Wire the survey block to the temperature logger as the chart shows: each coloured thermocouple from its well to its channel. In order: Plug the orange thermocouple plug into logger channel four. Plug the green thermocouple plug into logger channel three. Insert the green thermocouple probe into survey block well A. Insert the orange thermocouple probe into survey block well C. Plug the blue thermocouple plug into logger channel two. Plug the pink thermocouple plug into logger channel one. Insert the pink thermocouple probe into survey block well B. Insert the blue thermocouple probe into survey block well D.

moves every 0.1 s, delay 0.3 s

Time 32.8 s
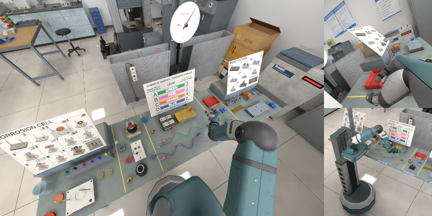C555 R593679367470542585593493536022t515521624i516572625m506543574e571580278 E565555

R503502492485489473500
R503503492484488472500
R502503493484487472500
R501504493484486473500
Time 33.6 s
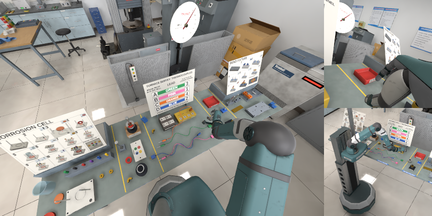C555 R596683359500587550552457574024t516519624i515574625m506543574e571572273 E565555

R501505492485482474500
R501505492485482475500
R502506492485482475500
R502506491485481476500
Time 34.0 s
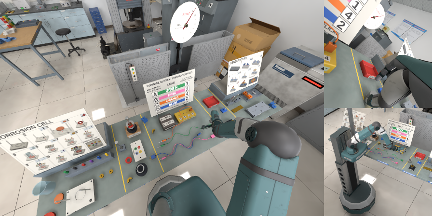C555 R597685355526591532515464592024t516519624i515574625m506543574e570569272 E565555

R501507491486481477500
R501512492488483479500
R502517493490485483500
R501519496494491490500
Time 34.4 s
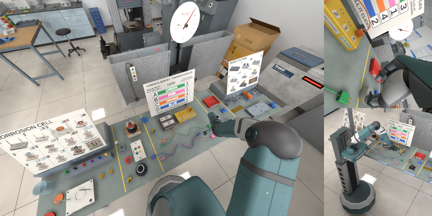C555 R599688351550583523478486597024t516519624i515574625m506543574e569568272 E565555

R500518498
R500512499
hold
hold
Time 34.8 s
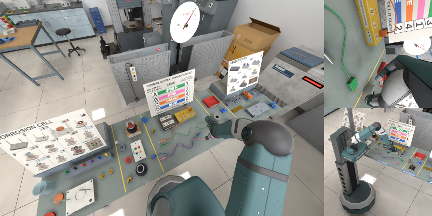C555 R600695349560576524463500593024t516519624i515574625m506543574e569573275 E565555

hold
R500509499500499499500
R499519498
R499523499501499499500
R499523499501499499500
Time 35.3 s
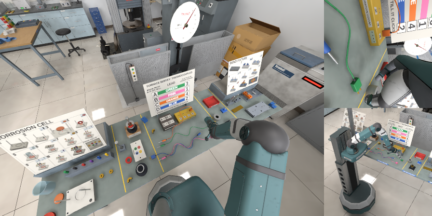C555 R600697349560576524463500593024t516519624i515574625m506543574e570575276 E565555

R500519499
R500513500
R500507500
hold
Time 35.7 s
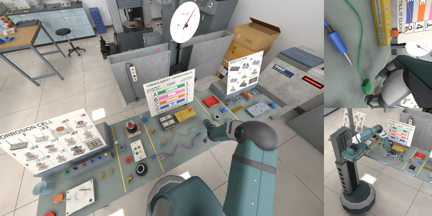C555 R600707348561575525462500593024t516519624i515574625m506543574e571583279 E565555

hold
Rt500506500i500495500
hold
Ri500495500
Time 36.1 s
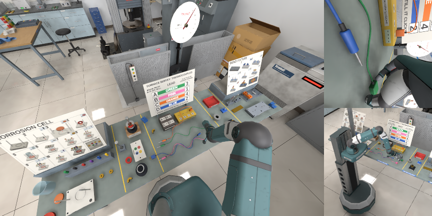C555 R600709349561575525462500593024t515519624i515574625m506543574e571585280 E565555

Rt500504500i500495500
Rt500504500i500495500
Rt500504500i500495500
Rt500504500i500494500
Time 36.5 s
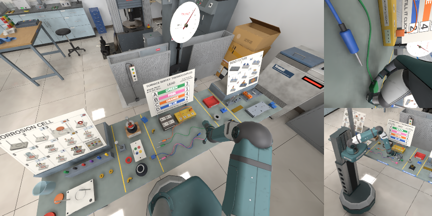C555 R600709348561575525462500593016t515525624i515569626m506543574e571585280 E565555

Rt500504500i500494500
R500499500t500503499i500496499
R500492500t501508498i501492497m500500498
R500483500t501509497i501491497m500500497
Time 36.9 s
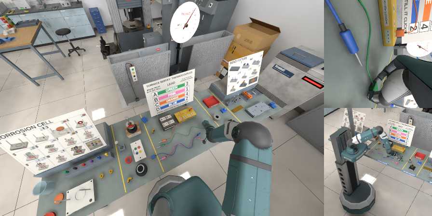C555 R600709349561575525462500593011t515528625i515564626m506543574e571585280 E565555

R500472499t501507498i501494498m500500497
R499463499m500500497
R496453498m500500497
R494444497500499500500t500507498i501493498m500500497
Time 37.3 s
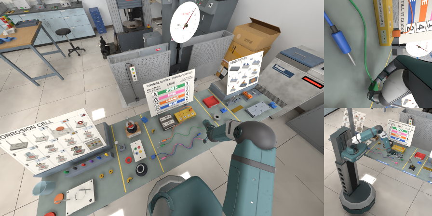C555 R599702348561575525462500593010t515529624i515563625m507544572e570579278 E565555

R492440496m500500497
R491440495500498500500t500509498i501491498m500500497
R492446496t501511497i502490497m500500497
R494455497499499500500t502512497i502488497m500500497
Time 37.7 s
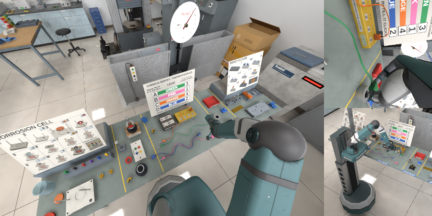C555 R597679347561575526461499592010t515529624i515563625m507544568e566561267 E565555

R496466498t502514497i502487496m500500497
R497477498t501512497i501489496m500501498
R498488499500500500500t501510498i501490497m500501498
Rt500506498i501494498
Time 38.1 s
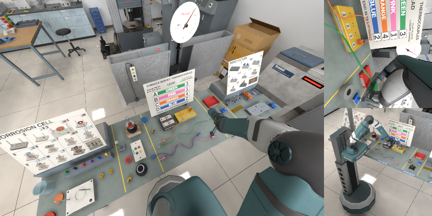C555 R594660346560575527459500591009t515529624i516563625m507544564e561548255 E565555

hold
Rm500500501
hold
hold
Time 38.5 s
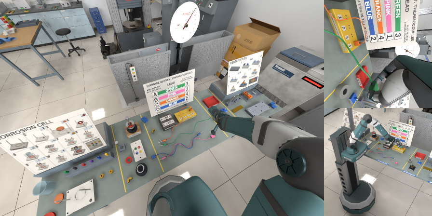C555 R593657346560575527459500591010t515529624i515563625m507545562e560546253 E565555

B498500500
B491500500
B478500500
B464500500
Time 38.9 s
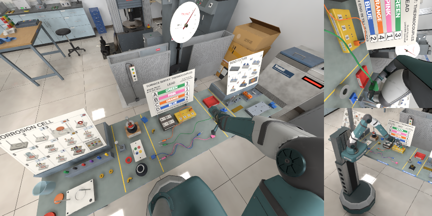C555 R593657346560575527459500591010t515529624i515564625m507545563e560546253 E565555

B452500500
B445500500
B440500500
B438500499
